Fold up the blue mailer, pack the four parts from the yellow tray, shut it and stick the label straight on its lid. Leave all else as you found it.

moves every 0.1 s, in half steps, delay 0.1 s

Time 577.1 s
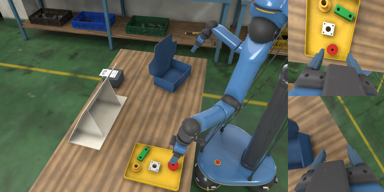C543 R582733618466591525559500581069e663705559 L523741400477597508529499596074e594703448

L500502500
hold
hold
hold
L499538491
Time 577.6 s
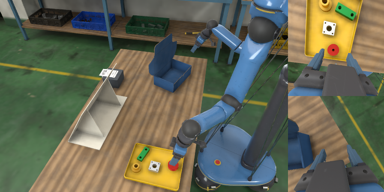C543 R582733619466591525559500581069e663705559 L523742400477597507528500596074e594703448

L501576484
L502576489
L499558496
L500532500
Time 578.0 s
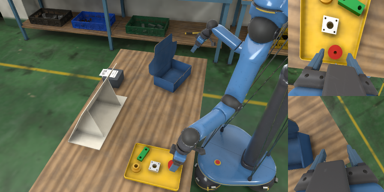C543 R581733618466591525559500581069e663705559 L523754398477597507529500596074e595703448

hold
hold
L502498499500500500460
L502500499500500500460
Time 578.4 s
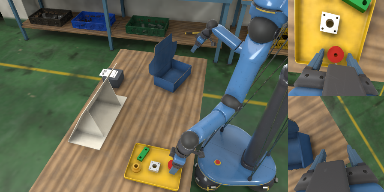C543 R582733619466591525559500581069e663705559 L523758398477597507528500596074e595703448

L500500500500500500460
hold
L500500500500500500460
L500500500500500500460
